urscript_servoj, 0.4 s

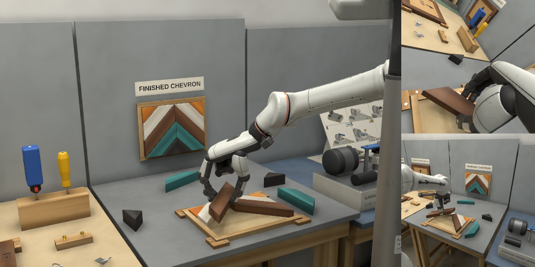R joints -36 -13 122 20 40 -58, 411 358 84, 9 7 -99, 44 89 10, 37, tips 22 36 176, 34 95 178, 9 95 178, -15 60 80, -31 59 72. Torso joints 324. Base. Camera -673 541 533, 96 -11 -24, -12 -99 -3
servoj([-0.6325, -0.2338, 2.1361, 0.3417, 0.6927, -1.0143])
rq_move(185)
set_thumb([0.022, 0.036, 0.176])
set_index([0.034, 0.095, 0.178])
set_middle([0.009, 0.095, 0.178])
set_ring([-0.015, 0.060, 0.080])
set_little([-0.031, 0.059, 0.072])
set_torso([0.324])
set_base([0.000, 0.000, 0.0000])

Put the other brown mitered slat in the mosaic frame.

servoj([-0.6324, -0.2233, 2.1498, 0.3791, 0.6882, -1.0524])
rq_move(213)
set_thumb([0.022, 0.047, 0.174])
set_index([0.033, 0.090, 0.177])
set_middle([0.009, 0.090, 0.176])
set_ring([-0.015, 0.061, 0.079])
set_little([-0.030, 0.059, 0.073])
set_base([0.000, 0.000, 0.0001])
